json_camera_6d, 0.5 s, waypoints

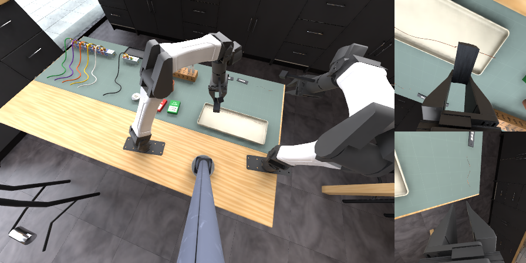R 411 -192 596, 8 -11 99, 14 -98 -11, 26. L 101 -153 650, 13 43 90, -98 -9 18, 30. Camera 622, 0 -41 -91
{"right": {"position": [0.411, -0.192, 0.596], "rotation": [-0.988, -0.144, 0.060, 0.136, -0.984, -0.115], "gripper": 0.026}, "left": {"position": [0.101, -0.153, 0.650], "rotation": [-0.158, 0.901, -0.405, -0.979, -0.089, 0.184], "gripper": 0.030}}

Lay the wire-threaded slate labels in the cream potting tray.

{"right": {"position": [0.411, -0.192, 0.596], "rotation": [-0.988, -0.144, 0.060, 0.136, -0.984, -0.115], "gripper": 0.026}, "left": {"position": [0.102, -0.151, 0.649], "rotation": [-0.171, 0.902, -0.397, -0.977, -0.104, 0.186], "gripper": 0.026}}
